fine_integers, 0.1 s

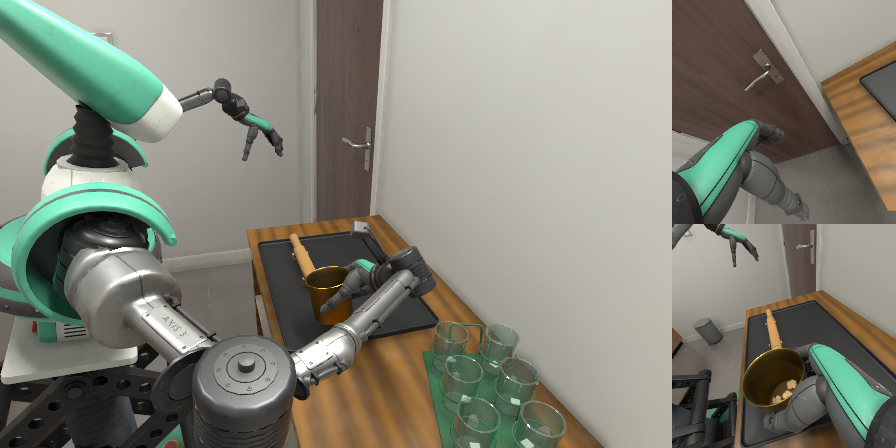R 428 -197 912, -58 41 -71, 64 76 -8, 76, tips 15 2 125, 21 93 125, 4 93 125, -12 90 122, -27 91 108. L 504 416 1023, 0 0 -100, -100 -7 0, 96, tips 15 12 123, 21 -104 125, 4 -107 126, -13 -107 122, -28 -103 103. Base. Camera 117 -775 1387, 43 79 -44, 88 -47 2
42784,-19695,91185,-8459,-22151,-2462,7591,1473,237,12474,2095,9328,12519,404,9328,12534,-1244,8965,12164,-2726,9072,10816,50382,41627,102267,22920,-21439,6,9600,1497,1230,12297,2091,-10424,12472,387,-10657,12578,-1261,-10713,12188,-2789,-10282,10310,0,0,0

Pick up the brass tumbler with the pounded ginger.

44875,-21048,93086,-9344,-23342,-1103,6104,1661,4045,11991,2072,7067,12526,422,8405,12512,-1174,8258,12164,-2721,9057,10820,50394,41640,102247,22916,-21438,5,9600,1508,1179,12332,2092,-10598,12448,392,-10677,12575,-1253,-10659,12181,-2818,-10479,10253,-4,-5,-4
